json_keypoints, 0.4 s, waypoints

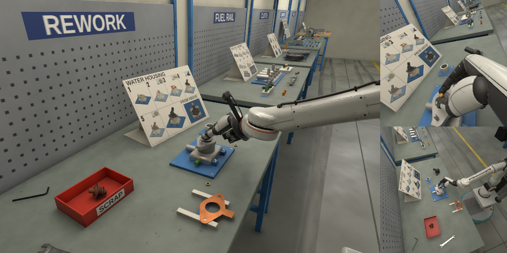R 676 -142 990, 79 1 -62, 1 -100 -1, 0, tips 21 53 176, 23 82 178, 9 64 89, -14 61 79, -31 59 72. Base. Camera 349 588 1396, 44 -79 -43, -88 -48 0
{"arm": {"points": [581.9, -143.3, 1064.4, 676.3, -131.7, 990.5, 676.6, -151.7, 990.4], "thumb": [21.3, 52.8, 176.2], "index": [23.3, 81.9, 177.5], "middle": [9.4, 63.9, 88.9], "ring": [-14.0, 60.8, 79.5], "little": [-31.3, 59.3, 71.8]}, "base": [0.0, 0.0, 0.000]}

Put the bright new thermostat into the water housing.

{"arm": {"points": [584.4, -143.7, 1059.8, 678.8, -132.1, 985.9, 679.0, -152.1, 985.8], "thumb": [23.6, 65.9, 172.1], "index": [25.1, 69.2, 173.2], "middle": [9.4, 63.9, 88.7], "ring": [-14.3, 60.8, 79.3], "little": [-30.6, 59.0, 72.1]}, "base": [0.1, -0.1, 0.000]}
